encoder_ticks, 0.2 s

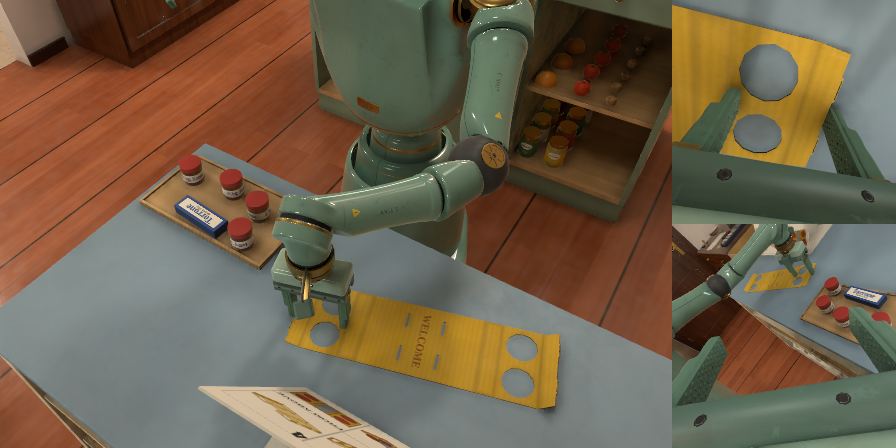R joints 10 65 41 142 -80 75 -14, 371 -224 1094, 41 85 -34, 78 -52 -36, 110. L joints 76 28 -52 66 100 -125 -88, 635 265 793, 0 2 -100, 37 -93 -2, 74. Torso joints 209. Base. Camera 993 640 1568, -50 -45 -74, -64 77 -4
2163,2782,2512,3663,1139,2905,1893,110,2916,2367,1455,2797,3189,627,1049,74,209,0,0,2048

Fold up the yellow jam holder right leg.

2168,2790,2504,3661,1141,2898,1897,110,2903,2367,1460,2786,3172,648,1025,69,208,0,0,2048
